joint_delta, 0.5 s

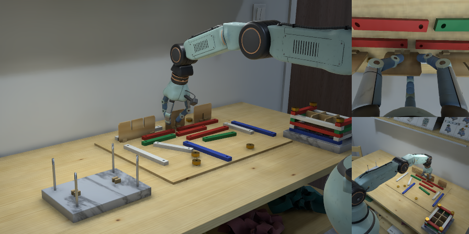R joints 4 76 28 0 54 -63, 770 -57 53, 28 -3 -96, 49 86 12, 34, tips 0 -25 147, 22 12 147, -22 12 147. Torso joints 308. Base. Camera -398 964 514, 72 -64 -28, -66 -75 1

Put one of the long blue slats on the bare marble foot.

R500510496500492500501t500500500i500500500m500500500
